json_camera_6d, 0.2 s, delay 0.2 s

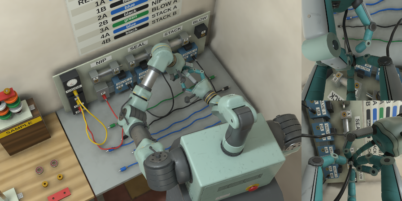R 150 -122 1840, -63 -66 41, 44 -74 -51, 30, tips 0 -23 132, 20 11 133, -20 12 132. L 141 -138 1856, 41 18 90, -47 88 4, 9, tips 0 18 132, 8 -8 130, -6 -6 130. Base. Camera 1761, -1 -51 -86
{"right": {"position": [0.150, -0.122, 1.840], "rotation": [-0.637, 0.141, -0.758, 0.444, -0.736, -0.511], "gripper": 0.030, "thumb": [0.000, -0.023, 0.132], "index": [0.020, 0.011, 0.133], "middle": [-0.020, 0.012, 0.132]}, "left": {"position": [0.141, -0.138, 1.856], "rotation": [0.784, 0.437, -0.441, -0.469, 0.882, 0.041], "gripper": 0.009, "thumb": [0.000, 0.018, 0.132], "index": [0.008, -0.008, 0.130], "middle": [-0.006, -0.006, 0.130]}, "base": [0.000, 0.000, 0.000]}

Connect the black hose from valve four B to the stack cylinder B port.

{"right": {"position": [0.150, -0.123, 1.840], "rotation": [-0.638, 0.140, -0.757, 0.443, -0.737, -0.510], "gripper": 0.021, "thumb": [0.000, -0.018, 0.132], "index": [0.016, 0.009, 0.133], "middle": [-0.016, 0.009, 0.132]}, "left": {"position": [0.142, -0.138, 1.856], "rotation": [0.784, 0.437, -0.441, -0.469, 0.882, 0.041], "gripper": 0.000, "thumb": [0.000, 0.008, 0.127], "index": [0.002, 0.001, 0.123], "middle": [0.000, 0.003, 0.123]}, "base": [0.000, 0.000, 0.000]}
